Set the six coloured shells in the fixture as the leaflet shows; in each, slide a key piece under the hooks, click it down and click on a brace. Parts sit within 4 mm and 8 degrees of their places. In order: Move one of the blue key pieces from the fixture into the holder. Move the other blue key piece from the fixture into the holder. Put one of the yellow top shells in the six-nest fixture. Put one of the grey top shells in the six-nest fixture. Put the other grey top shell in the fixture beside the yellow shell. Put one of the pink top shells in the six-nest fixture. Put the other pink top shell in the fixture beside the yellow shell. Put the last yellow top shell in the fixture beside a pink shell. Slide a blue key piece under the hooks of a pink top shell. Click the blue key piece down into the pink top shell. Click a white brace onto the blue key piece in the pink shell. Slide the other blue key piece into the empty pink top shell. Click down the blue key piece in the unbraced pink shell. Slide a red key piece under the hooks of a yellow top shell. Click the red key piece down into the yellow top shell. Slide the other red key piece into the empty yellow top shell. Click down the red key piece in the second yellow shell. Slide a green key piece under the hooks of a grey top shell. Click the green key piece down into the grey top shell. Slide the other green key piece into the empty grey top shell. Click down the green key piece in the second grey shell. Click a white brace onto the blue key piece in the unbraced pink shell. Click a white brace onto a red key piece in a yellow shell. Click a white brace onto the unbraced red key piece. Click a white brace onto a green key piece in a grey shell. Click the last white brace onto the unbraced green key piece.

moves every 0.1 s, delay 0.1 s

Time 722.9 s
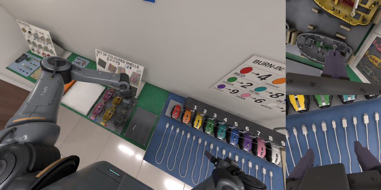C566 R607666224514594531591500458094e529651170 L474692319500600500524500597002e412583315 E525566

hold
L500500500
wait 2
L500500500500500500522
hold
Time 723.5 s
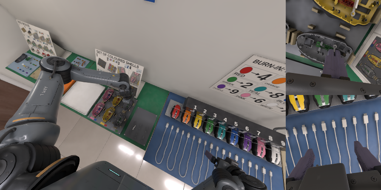C566 R607666224514594531591500458094e529651170 L473691319500600500524500597002e411583315 E525566

hold
hold
hold
hold
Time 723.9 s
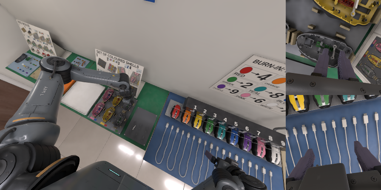C566 R607666224514594531591500458094e529651170 L473692319500600500524500597024e411583315 E525566

L500497500
L500491500
L501488494500506500500
L502490483500518500500
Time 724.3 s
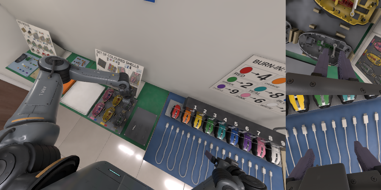C566 R607666224514594531591500458094e529651170 L473689318500600500525500597024e410582315 E525566

L505493471500529500500e506492503
L506494463500537500500
L507495459500541500500
L507496458500543501500
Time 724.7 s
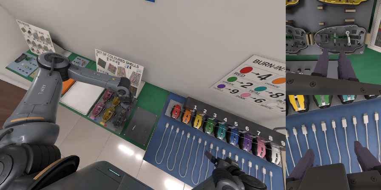C566 R607665224514594531591500458094e529651170 L476685302500600500572500569024e414579316 E525566

L507498458500543501500
L507500458499542500500e523501504
L507502458499542500500e528503503
L507503459500542500500e533505502
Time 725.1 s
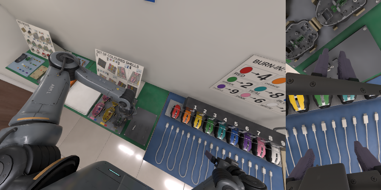C566 R607666224514594531591500458094e529651170 L479685286500600500598500518024e421580318 E525566

L506505460500540500500
L506506464500537500500
L504506470500530500500
L503505480500521500500
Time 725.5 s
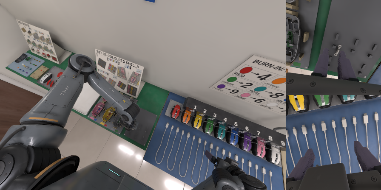C566 R607666224514594531591500458094e529651170 L481688268500600501590500456024e439584317 E525566

L502503488499512500500
hold
hold
L500500500500500500500
hold
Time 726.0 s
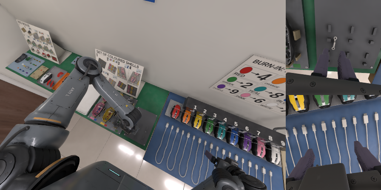C566 R607666224514594531591500458094e529651170 L482688265500600500584500446024e441586317 E525566

L500506501500500500485
L500516502
L500519502
L501513501
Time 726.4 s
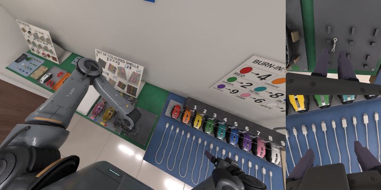C566 R607666224514594531591500458094e529651170 L482692265500600500584500446024e441588316 E525566

L501507501
L501505501e502500500
hold
hold
